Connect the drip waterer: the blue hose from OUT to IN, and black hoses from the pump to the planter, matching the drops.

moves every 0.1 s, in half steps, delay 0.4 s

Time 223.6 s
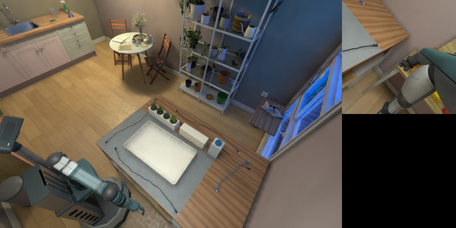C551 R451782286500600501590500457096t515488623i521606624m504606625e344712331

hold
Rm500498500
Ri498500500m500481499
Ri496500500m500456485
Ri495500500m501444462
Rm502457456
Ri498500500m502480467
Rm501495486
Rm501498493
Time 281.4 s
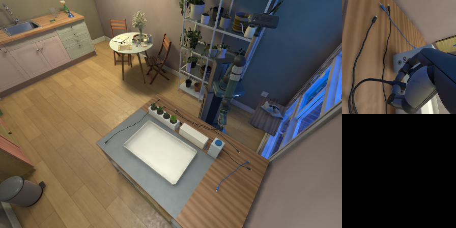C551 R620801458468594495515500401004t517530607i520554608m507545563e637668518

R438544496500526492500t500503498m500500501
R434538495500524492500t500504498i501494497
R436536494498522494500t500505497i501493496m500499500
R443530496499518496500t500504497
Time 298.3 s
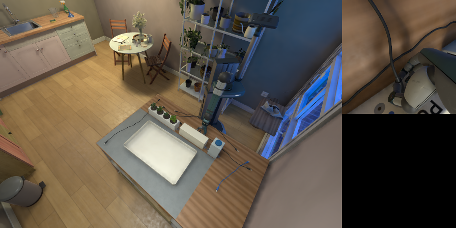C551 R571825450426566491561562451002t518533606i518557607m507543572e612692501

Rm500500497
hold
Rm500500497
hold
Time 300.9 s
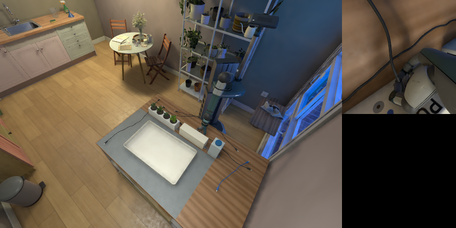C551 R570825449426566491561562451001t518535606i519556609m507545563e612692501

R506500507t499495501i499505499
R506500507t499490500i498512498m500499505
Rt500492501i499510499m500500506
R501500502t500497499i499506499m500500506
Rm499500506
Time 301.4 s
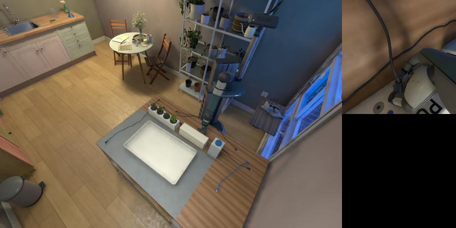C551 R571825450426566491561562451005t517532607i519559609m507545563e612692501

hold
R500498500t500499500i500501500m500499504
R504492501t500499500
R507486502
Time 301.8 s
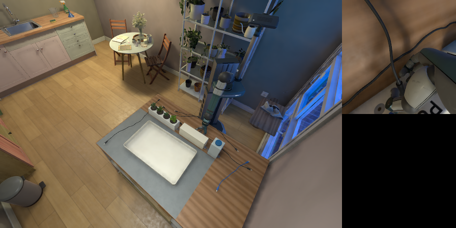C551 R571825451426566491562562451017t517524607i517569608m507545569e612692501

R512476505m500500501
R514470511498504499500
R508466520493512498500
R500466529489520497500
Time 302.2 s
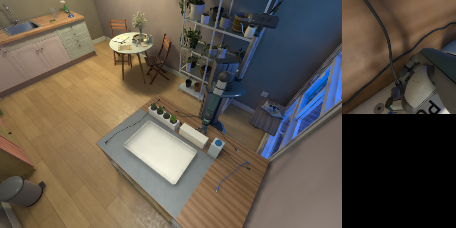C551 R572824451426567491562562451017t517524606i517570607m506544574e613691501

R485474534486526496500
R474484537484530496500
R465492538484532496500
R461494537484532496500
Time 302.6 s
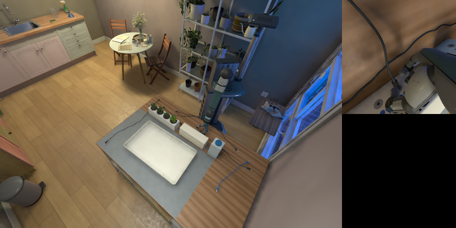C551 R574817454426567493559559446017t517524606i517570607m506544574e615686505

R460496539484532496500
R460496539484532496500
R460496539484532496500
R459496537484532496500
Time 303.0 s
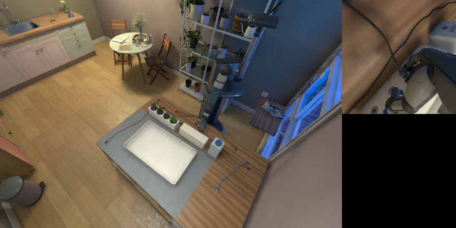C551 R569814462427569501546551427017t517524606i517570607m506544574e614682510

R460496539484532496500
R460496539482532497500
R459500537483530499500
R458504535483530499500
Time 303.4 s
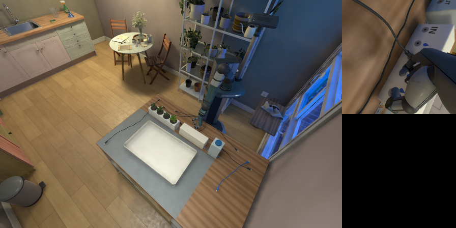C551 R560813470431571510528540413017t517524606i517570607m506544574e609681514

R457510536482532497500
R456516534480532498500
R455520532481530499500
R455522530481528499500
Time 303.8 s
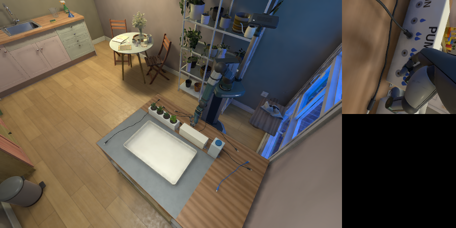C551 R552813478436575516508528404017t517524606i517570607m506544574e605681518

R455520530481528499500
R459520529481526499500
R468516524485522498500
R476512518489516499500
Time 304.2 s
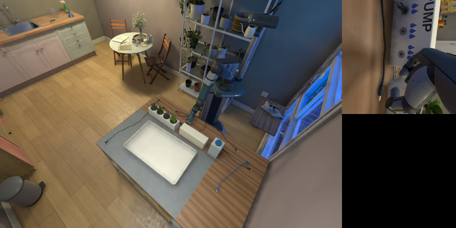C551 R543817485441579520486514402017t517524606i517570607m506544574e598685520

R486506510494508500500
hold
hold
hold
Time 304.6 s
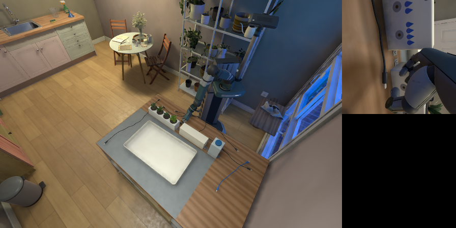C551 R536821490446582520469502405017t517524606i517570607m506544574e592690522

R494508495t500502500i500499500
R490518488499500498500t500504499i500497499m500500498
R487528483t500501500i500499500m500500499
R486532481497502497500t500503499i500497499m500500498
R489530484t500499501i500501501m500500501
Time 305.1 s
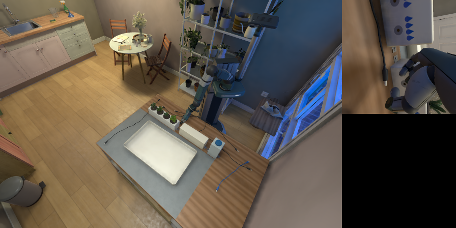C551 R534821491446582519466500406017t517524606i517570607m506544574e590691523

R493526490
R496522493
R496520495t500499500
R494518495
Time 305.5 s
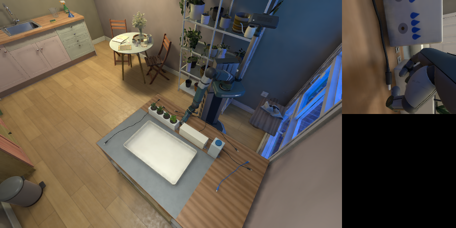C551 R532827488448583519466500406014t517527606i517568607m506544573e588696521

R493512498m499501503
R492506500m499502503
hold
Rt500499500m500503503
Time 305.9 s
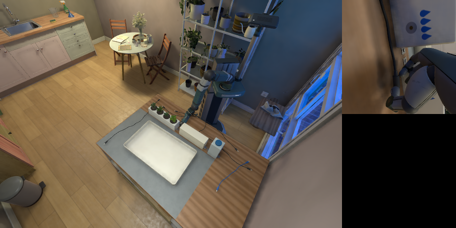C551 R532831487448583518466499406014t517526607i517569608m507542572e586701519

hold
R492504502
R495504506m500503503
R498502509t501500501
R501502510m501503503
R504502513
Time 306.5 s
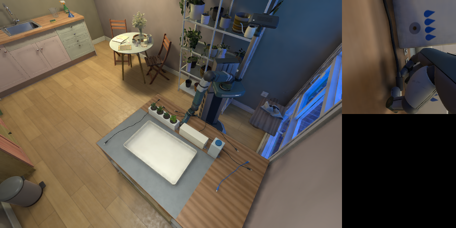C551 R532833486447583518466499406015t517525606i517569607m506542574e586702518

R507502515i500498500
R506502513m500500499
Rm500498498
Rt501499500
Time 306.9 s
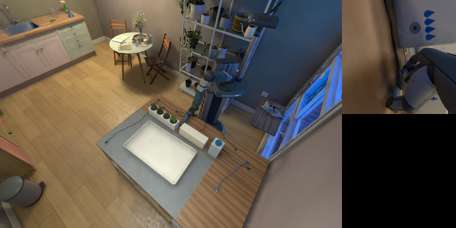C551 R532833487447583518466499406017t517526606i517570608m506545576e586702519

R501502504t501498500
Rm500499499
hold
Rt500499501
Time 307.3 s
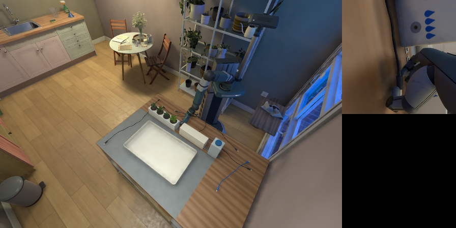C551 R533833489448583519465499406015t517526606i517568608m507545576e586701519

hold
hold
R501502502499500498500
R498502501498504494500
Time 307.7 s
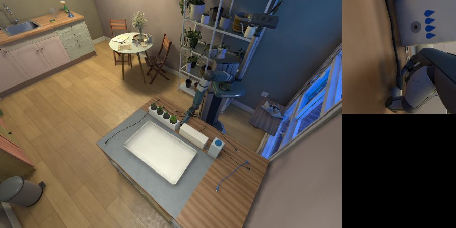C551 R533833489448583519465500406016t518525606i517568608m507543574e586701519

R494500502498508492500
R494500502498506494500t500499501
hold
hold
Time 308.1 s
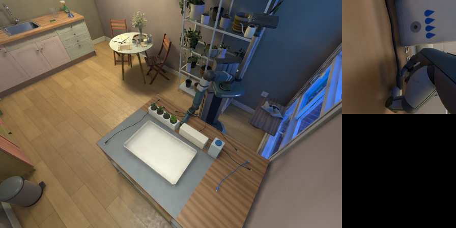C551 R533833489449584519465500406015t517525606i517568608m507543574e586701519

Rt500505500i501495500
hold
hold
Rt500503500i500495500
hold
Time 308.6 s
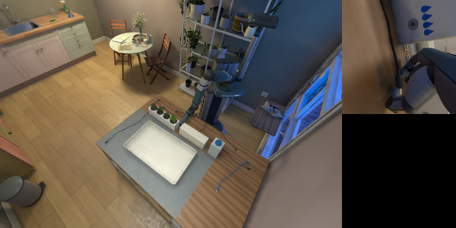C551 R533833489452586520462500408016t517525607i517568608m507543574e586701520

R500502500t500502500i500495501
Rt500503499i500495500
Rt500502500i500499500
Rt501501498i501498498m500500499
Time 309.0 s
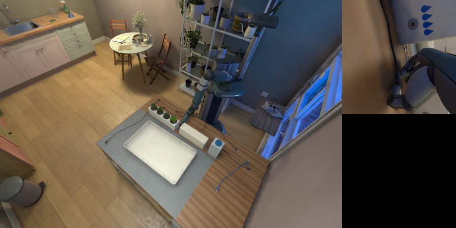C551 R533833489452586520462500408008t517530607i518563608m507543574e585701520

Rt501504497i501495497m500500497
Rt501506496i501493496
Rt500503499i500496499m500500497
Ri500497500m500500497
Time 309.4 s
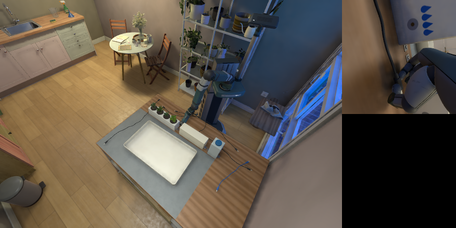C551 R533833489452586520462500408004t517532607i518559608m507543574e586701520

Rm500500497
Rt500502499i501496499m500500497
R500500500t500504498i501495498m500500497
R500494500i501494497m500500497
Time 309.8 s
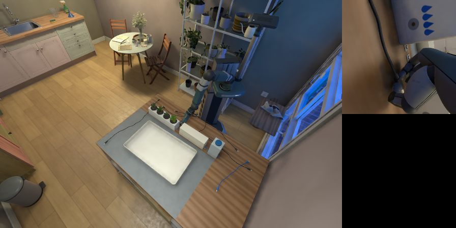C551 R533833489452586520462500408002t518533605i519558607m507543571e585701520

R500486500i501495498m500500497
R500476500502498501500t500501499i500497499m500500497
R500474500507494502500m500501498
R498478501513488502500
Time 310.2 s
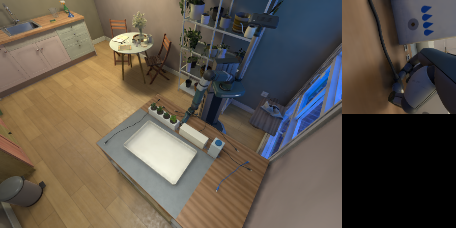C551 R533833489452586520462500408002t518534606i519558607m507544568e586701520

R498482501520482502500
R498488501522478504500
R499490502525474505500
R499492502525474505500
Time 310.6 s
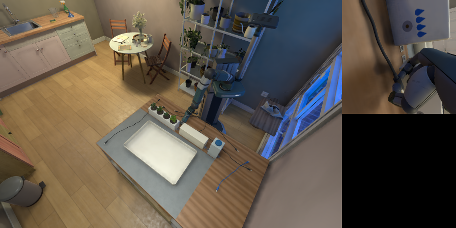C551 R533829489451585520464502407002t518533606i518558607m507544564e587697521

R499492502525474505500
R499490502525472505500
R497490503524472503500
R497492503524474503500
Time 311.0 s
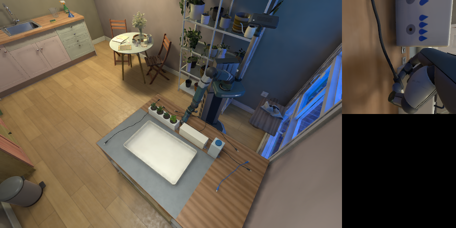C551 R532825490445580525478516404003t518533606i518558608m507544564e589694521

R497494505522472504500
R497496505522472504500
R495496506522472504500
R492498509524472503500
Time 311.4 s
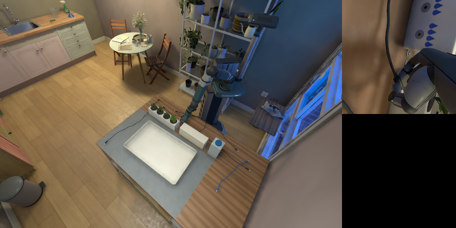C551 R531823490437573527497533406003t518533606i518558608m507544564e591692522

R492500509523472501500
R492502509521472502500
R493502511521470502500
R493500511521470502500
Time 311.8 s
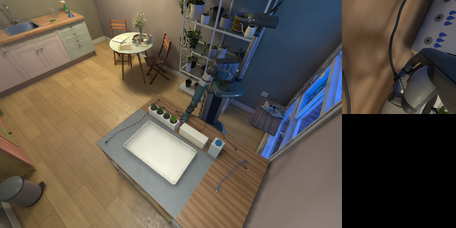C551 R530822491429566525515548414003t518533606i518558608m507544564e591691522

R493500511521470502500
R493502511519470501500
R493504511519470501500
R490504509519470501500
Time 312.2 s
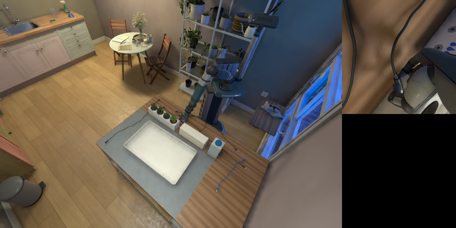C551 R529822493423561520531562428003t518533606i518558608m507544564e590691523

R490502509516472499500
R494502508515478500500
R498502507510484499500
R499502502506490500500
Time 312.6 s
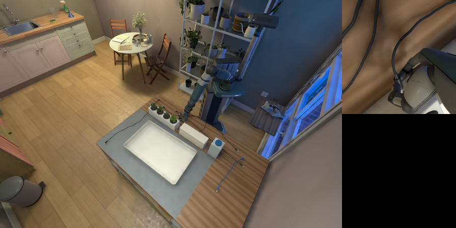C551 R527822495419558511545572447003t518533606i518558608m507544564e590692524

hold
R498500501500500500500
hold
hold
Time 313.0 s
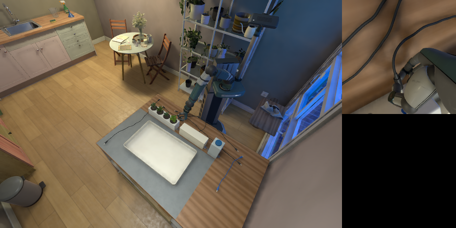C551 R526823496418558503553576463003t518533606i518558608m507544564e589692524

hold
hold
hold
hold
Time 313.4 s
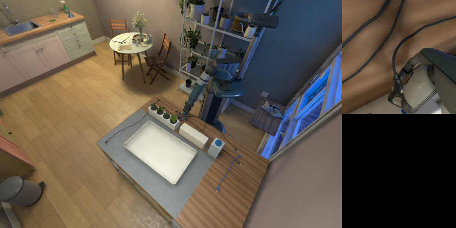C551 R525823496418558502554577464003t518533606i518558608m507544564e588692524

hold
hold
hold
R498502494504494499500
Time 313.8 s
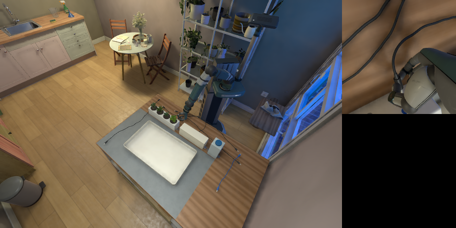C551 R525823496418558502554577464003t518533606i518558608m507544564e588692524

R495504489507488496500
R491506484507488496500
R486504481505492496500
R487502485503496497500
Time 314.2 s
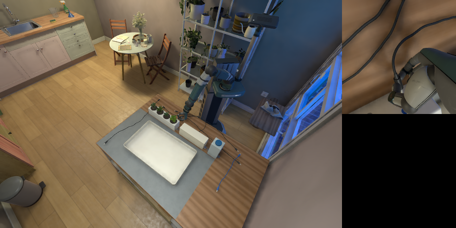C551 R525823496418558502553577464003t518533606i518558608m507544564e588692524

R490500488
R493498490
R495500491
R496500493
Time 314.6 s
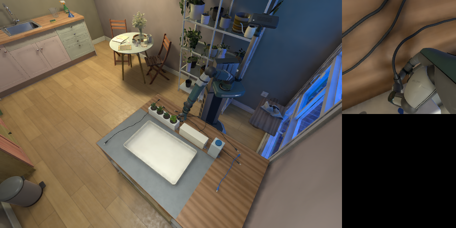C551 R523824493420560499558577472003t518533606i518558608m507544564e588695523

R496500495
R497500497
hold
hold
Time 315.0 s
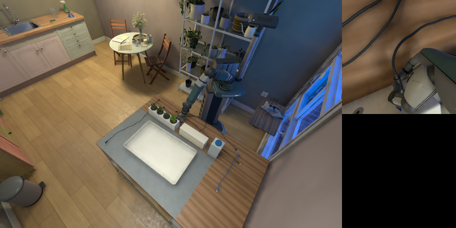C551 R522824491421561498559576473003t518533606i518558608m507544564e587696522

hold
R496500495500500500500t498504497i501493496
R493498490t499506497i502492496
R490498488501498498500t499508496i502490495
R488498487503496497500t499510495i502489494
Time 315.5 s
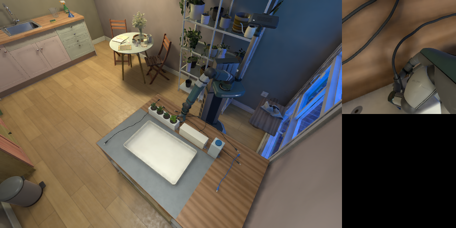C551 R521824490421561498559576472003t518533606i518558608m507544564e587697522

R488496487t499512494i502488493m500501499
R488496487502496499500t500513493i503486492
R490498486t499515492i503485491
Ri503485490
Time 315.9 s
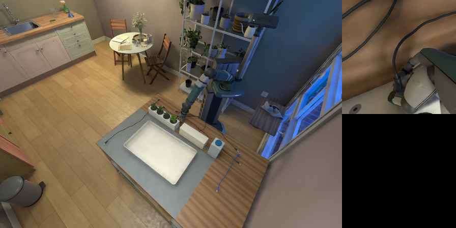C551 R520824489421561498559576473002t518533606i519557607m507544564e587697521

R493498492500500500500
Rt498514492
R494498493
hold
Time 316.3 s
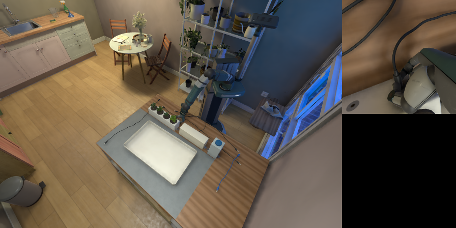C551 R519824487422562497561575476002t520534606i519557607m507545563e586699521

hold
R496498495t499507497i501492496
R498500499500500500500t500499500i500499500
R500500500t500498500i500502500
R501500504498502501500t500496501i500504500
R505500509497506503500t498492500i499510499m500499503
R511500516493508506500t497491500i498511499m500499506
R512500517492508507500t497496500i498507500
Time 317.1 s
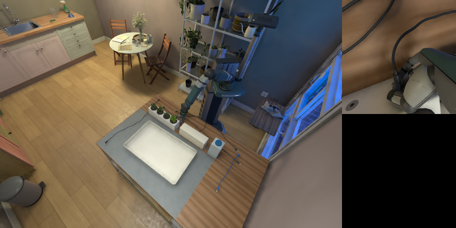C551 R519824487422562497561576475003t521534606i520557607m507545563e586698521

R511502516493508506500i498502501m500500506
R507502510i499499501m500500505
Rm500499505
hold
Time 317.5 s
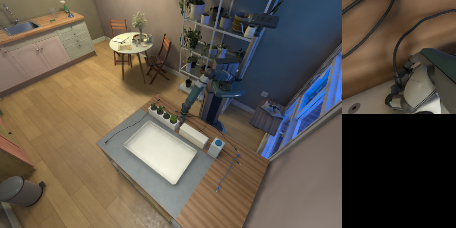C551 R520824489420560498558576471014t519526606i519566607m507544566e587697521

hold
R498500499495506504500t500505500i501495500
R498500499490510507500
R500500500492508507500i500495500
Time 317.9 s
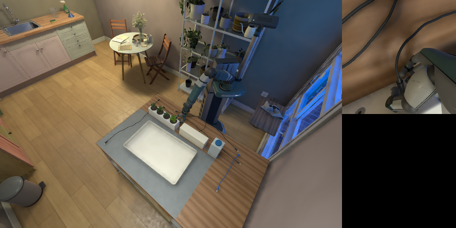C551 R521824491418558500555577467015t517525607i517568608m507544572e587696522

R500500500i500495500
Rt500501500i500495500
Rt500497500i501495500
Ri501495500
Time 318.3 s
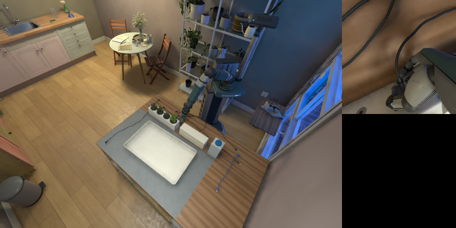C551 R521824491417556501551577462010t517529607i518565608m507543574e587696522

Rt500500499i500499499
Rt500505498i500497498m500500499
Rt501508497i501495496m500500497
Rt501508497i501493496
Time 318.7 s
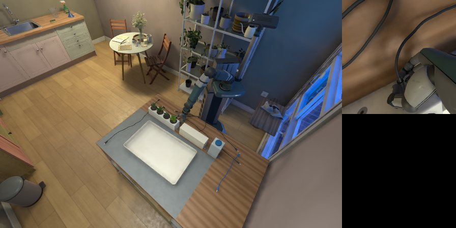C551 R521824491416555501550577460006t517530607i518560608m507543574e587696522

Rm500500497
Rt501509497i502491496m500500497
Rt502514494i503486493m500500497
R499498498t502514493i503485492m500500497
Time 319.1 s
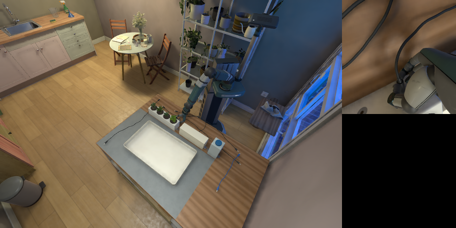C551 R521824491416555501550577460003t517532605i519557607m507543573e587696522

R496498493t502516492i503484490m500500497
R493496490m500500497
R490494486m500500497
R487494485m500500497
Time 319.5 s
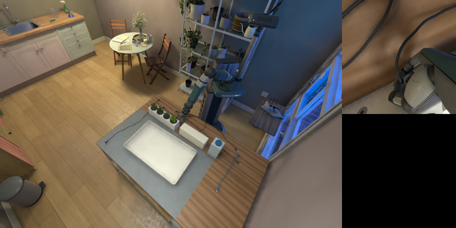C551 R521824491416555501550577460001t518534605i519556607m507543569e587696522

R485496484
R487496483
Rm500502499
hold
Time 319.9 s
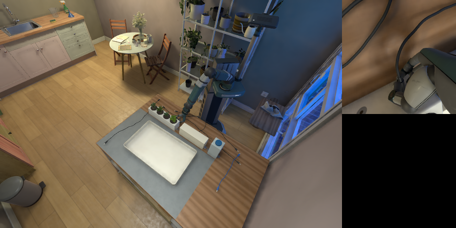C551 R520824490417555501550577460000t519535605i519556607m507543565e587696522

hold
R498494492500500500500
R501494496
R504496501
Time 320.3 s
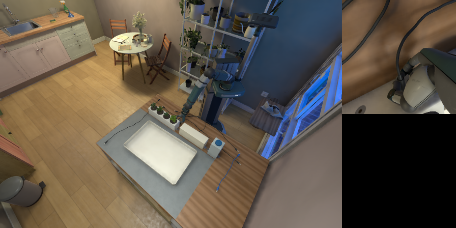C551 R519825489417555501550577460000t521536605i519555607m507544563e587697522

R506496505
R506496505
R506496505
R505496503
hold
